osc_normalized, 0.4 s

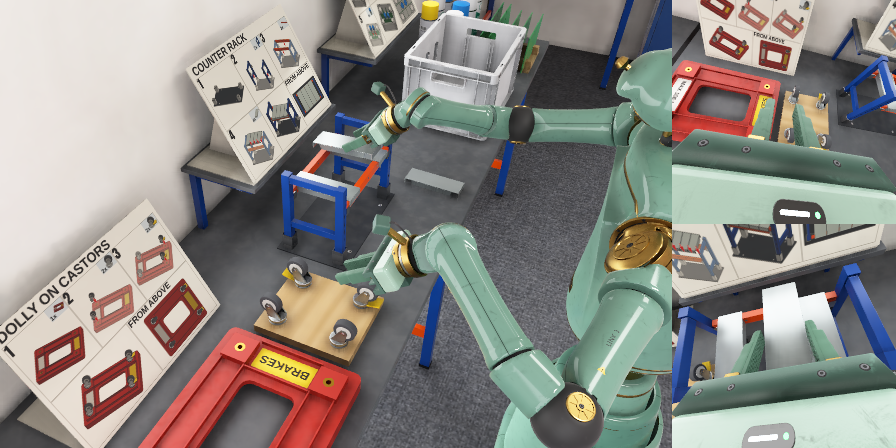R 733 -112 243, 77 -2 -63, -2 -100 1, 58. L 536 376 306, 82 1 -58, 0 -100 -2, 26. Base. Camera 242 1099 1074, 31 -70 -64, -91 -41 1

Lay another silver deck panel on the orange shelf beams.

[0.025, 0.008, -0.064, -0.003, 0.004, 0.006, 0.14, 0.000, 0.000, 0.000, 0.000, 0.000, 0.000, 0.52, 0.000, 0.000, 0.000]
